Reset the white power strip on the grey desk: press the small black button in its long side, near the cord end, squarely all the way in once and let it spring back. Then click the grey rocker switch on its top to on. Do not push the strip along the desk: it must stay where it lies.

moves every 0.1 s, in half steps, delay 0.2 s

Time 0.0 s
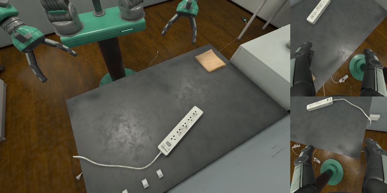C560 R420596340553579469429520432126t500425646i512574647m488574647e352505403 L544604392475579444407495535126t500575645i512426647m488426647e547510478

hold
R512506491 L500504487500496500500
R529516479496498502500 L501510466498490499500
R547526465493496502500 L501518443500482497500
R561532456492496504500 L501522423500474497500
R570536448489496504500 L499524412498472496500
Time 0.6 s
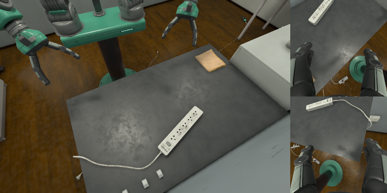C560 R423597337553579468430519432126t500425646i512574647m488574647e354506400 L544605388476579443406495532126t500575645i512426647m488426647e547510475

R575540444488496503500 L499526406496470495500
R577544445489496504500 L496528406496468495500
R577542445489496504500 L493530407496468495500
R577546448488496503500 L491530406496468495500
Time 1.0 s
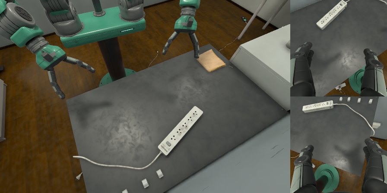C560 R440606325552578465432512428126t500425646i512574647m488574647e368510387 L545611368492579439401498511126t500575645i512426647m488426647e543511457

R576542447488496503500 L490528404496468495500
R576546447488496503500 L490530404498468493500
R577546448488496503500 L489532406498470496500
R573546450489496502500 L490528407496470495500
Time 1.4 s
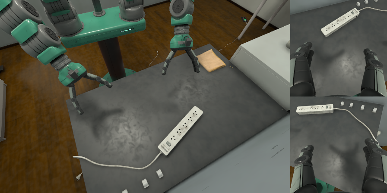C560 R454614315550577461434505425126t500425646i512574647m488574647e386517374 L543617350506578438400500491126t500575645i512426647m488426647e532514434

R568540451489496502500 L490532414496472495500
R560538458490498503500 L491526423496474495500
R547528465490498503500 L492522441498480496500
R537522475 L492516454497486498500
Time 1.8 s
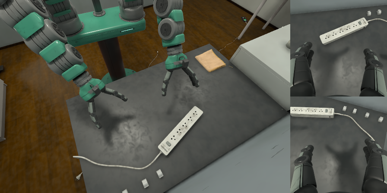C560 R471625303550576458437498422126t500425646i512574647m488574647e402527364 L542624329523577441405504468126t500575645i512426647m488426647e514520409

R531522479494498501500 L495512456497488498500
R531520476494498501500 L497514460498486499500
R530518477494500501500 L496516462500488497500e442550471
R526518482496500502500 L495512464498490499500
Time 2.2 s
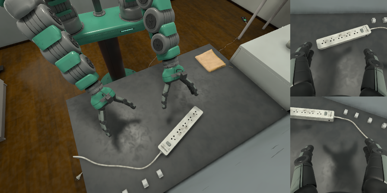C560 R480630297550574455439494421126t500425646i512574647m488574647e412533360 L541628318531576443410505457126t500575645i512426647m488426647e499527397

R525518484496498502500 L500512467498490499500
R526516482494498501500 L498510466498490499500
R525514481494498501500 L499514469498492499500
R523514483 L497516470498492499500
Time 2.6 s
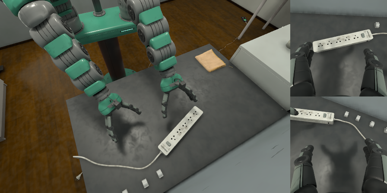C560 R485634293549574454440491421126t500425646i512574647m488574647e419538358 L540631311537576446414506450126t500575645i512426647m488426647e488539392

R527518481496498502500 L498520466500490500500
R534524475493498502500 L500522457498488499500
R537524471 L501522453497486500500e541530466
R539526469494500501500 L504520448497488500500e538526456
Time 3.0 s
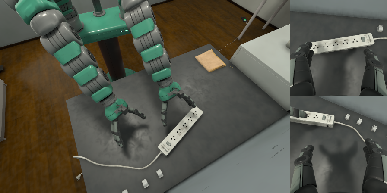C560 R490637289549573453441488420126t500425646i512574647m488574647e424544357 L539634305541575449417508444126t500575645i512426647m488426647e490550392

R541526466e552552504 L510524450498492499500e538528453
R539532472e557554508 L515522451e533526457
R531524473 L515520464e525522467
R521516479497500500500 L509516474e519518479
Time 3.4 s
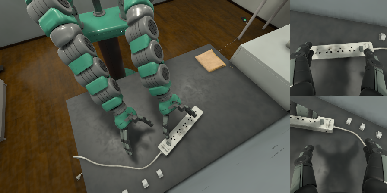C560 R500644282549572451442485420126t500425646i512574647m488574647e434554357 L541640294546575452423507437126t500575645i512426647m488426647e498557383

R510510490 L504504485
hold
R500500500500500500500
hold
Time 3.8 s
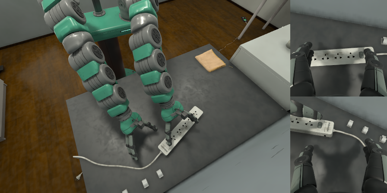C560 R504647279549572451442484420126t500425646i512574647m488574647e441561357 L543642289546575452423508437126t500575645i512426647m488426647e503561378

hold
R498504496496500495500 L502502484
R494508491492500491500 L506506469499498502500
R494514485488500489500 L508512466499496502500
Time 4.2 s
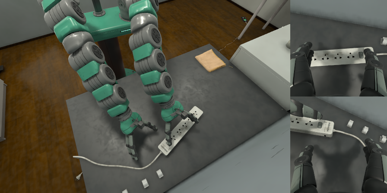C560 R504647279549572450442484420126t500425646i512574647m488574647e441561357 L543642289546574452422507437126t500575645i512426647m488426647e503561378

R494516485487500488500e499556524 L507518468
R493516482485500486500e496550515 L503522472498498499500
R496512482485500486500e495540504 L501524486498496499500
R499510482485500486500e496536499 L498524493
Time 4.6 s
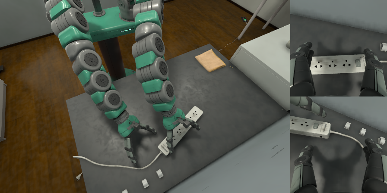C560 R502649275555563445441483421126t500425646i512574647m488574647e440570360 L544645281546575452424506436126t500575645i512426647m488426647e508568374

R505508484487500488500e500532497 L498518499
R505508486488502489500e502528497 L500512500
R506504489490500493500e503524500 L499506502
R504500491492500494500e504518501
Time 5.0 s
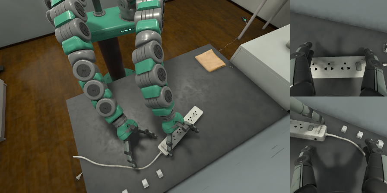C560 R503651272560552439439481423126t500425646i512574647m488574647e439577360 L544650280548574453425506434126t500575645i512426647m488426647e508574372

Re503510502
hold
hold
hold
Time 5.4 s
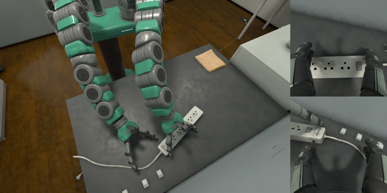C560 R503652270562547437438480424126t500425646i512574647m488574647e440581360 L544650280548574453425506434126t500575645i512426647m488426647e508574372

R508500493
R515502486 L500502500
R515502484e515502484 L497504500
R509502484500502500500e511500486 L494506501502502501500
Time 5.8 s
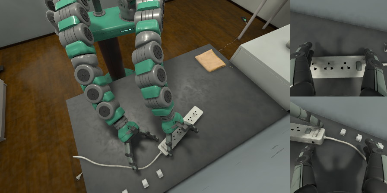C560 R504652269562547437438480424126t500425646i512574647m488574647e440581360 L544650280548574453425506435126t500575645i512426647m488426647e508574372

R508500486500504500500e510502493 L490506503503504500500
R507500488498504499500e513506500 L488510503
R507498488498506499500e515510504 L485512506502504497500
R508498489t500504502 L484516508
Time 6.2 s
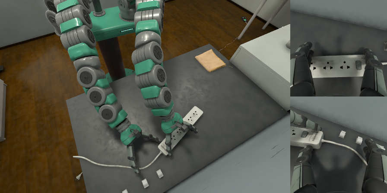C560 R506652266561547436437480425126t500422644i512574647m488574647e443581357 L543651280547574453424507435126t500574646i512426647m488426647e508574372

R510498490t500507503 Lt500504498
R510500493t500509504
R510500493500508497500t500510505 L487514508507508498500t500505498
Rt500511505 Lt500506498
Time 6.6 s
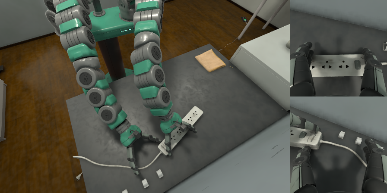C560 R506652265562547437438480424126t500419643i512574647m488574647e443581356 L542651280548574452425505434126t500572647i512426647m488426646e507574372

Rt500512505
R509500494t500513505 L487514508t500506497
R510500500498506499500t500514506 L497510508t500506497
R508500506498504499500t500514505 L505504506t500507497
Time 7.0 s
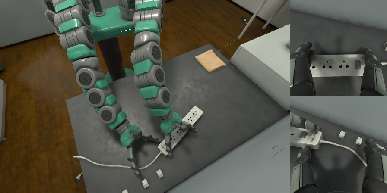C560 R506652266562547437438480424126t500420643i512574647m488574647e443581356 L542651280547574452425506434126t500573647i512426647m488426647e507574372

R500500513498504499500e502498514 L510496503
R492500517500504500500 L511490498
R485494519 L510482497502506497500t500501499
R485484524502502501500t500498500 L504478501502506497500t500498501
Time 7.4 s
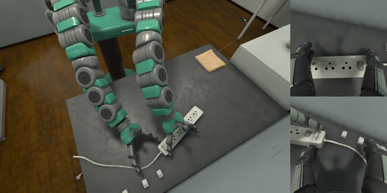C560 R507652268563547438439480423126t500429647i512574647m488574647e442580356 L544651281547575453424507435126t500579644i512426647m488426647e509574372

R485474524508502506500t500492498 L499472514504506495500t500496502
R487470523513500512500t500491497 L497472528504506495500t500496502
R488464516515500514500 L497484530504506495500
R489466514515498514500 L498498526504504498500
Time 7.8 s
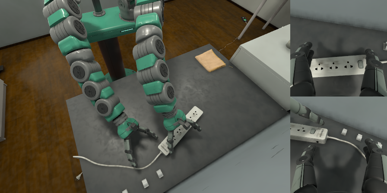C560 R503648273560551439438481424126t500429648i512574647m488574647e437575358 L545645282547574452422510439126t500577645i512426647m488426647e508569373

R489468512513500512500 L495502519503502500500
R490478510510500510500 L498506513
R492484504508500509500 L498506506
R495486504508498506500 L499506502
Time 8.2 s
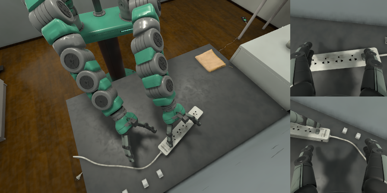C560 R501641276555561444440482422126t500425646i512574647m488574647e433558354 L545644288547574453420513441126t500576645i512426647m488426647e505563376

R494490508506498505500 L500506503
R496484502505500504500 L500508503
R499482502505500504500 L500510500501500498500
R496496509506498505500 L500510497
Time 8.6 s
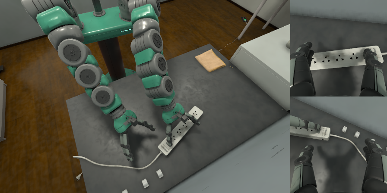C560 R500638277552566447441483421126t500425646i512574647m488574647e437550352 L544646289547574453421513441126t500576645i512426647m488426647e504564377

R497502508505498504500 L501514498502500497500
L503516500504500495500
Lt500499500
hold
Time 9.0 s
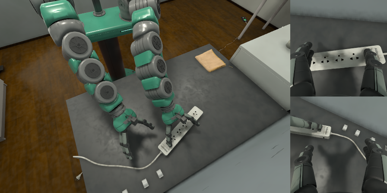C560 R499637278550570449442484420126t500425646i512574647m488574647e440547354 L544647288548574453421514441126t500576645i512426647m488426647e505565376

hold
L502494501t500498501
L504474505
L503452520
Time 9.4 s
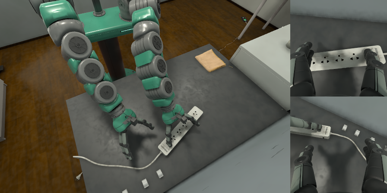C560 R499637278551570449442484420126t500425646i512574647m488574647e440546354 L545647288547574452420513441126t500576645i512426647m488426647e505565376

R500500500 L499440537e471440528
L497442550t500501500e463438539
L498456559
L498466562
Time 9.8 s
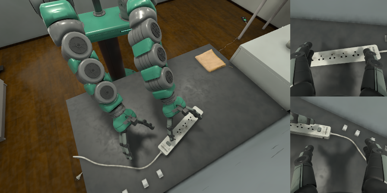C560 R499637278551570449442484420126t500425646i512574647m488574647e440547354 L545639292549574454421515441126t500574646i512426647m488426647e501557380

L498472556
L497478548
L495488534
L497492520
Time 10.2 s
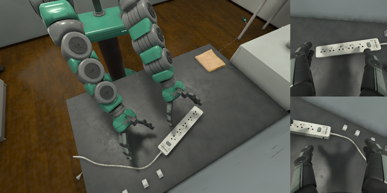C560 R499637278551570449442484420126t500425646i512574647m488574647e440547354 L544630306549574453421515441126t500575646i512426647m488426647e490545387

L500498507502500501500
hold
hold
L500500500
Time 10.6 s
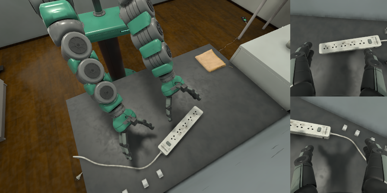C560 R499637278551569449442484420126t500425646i512574647m488574647e440546354 L544629310549574454421515441126t500575646i512426647m488426647e487541389

hold
hold
hold
hold
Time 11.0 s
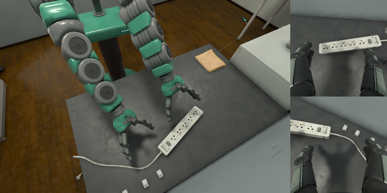C560 R499637278551569449442484420126t500425646i512574647m488574647e440546354 L544629310548574454421515441126t500575646i512426647m488426647e487541389

hold
hold
hold
hold
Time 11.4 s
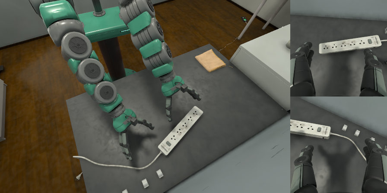C560 R499637278551569449442484420126t500425646i512574647m488574647e440546354 L544629310549574454421515441126t500575646i512426647m488426647e487541389

hold
hold
hold
hold
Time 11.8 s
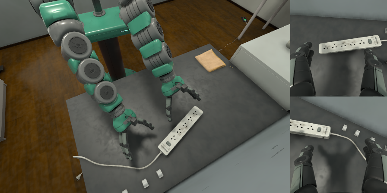C560 R499637278551569449442484420126t500425646i512574647m488574647e440546354 L544629310549574454421515441126t500575646i512426647m488426647e487541389

hold
hold
hold
hold
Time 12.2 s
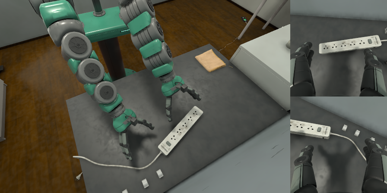C560 R499637278551569449442484420126t500425646i512574647m488574647e440546354 L544629310549574454421515441126t500575646i512426647m488426647e487541389

done
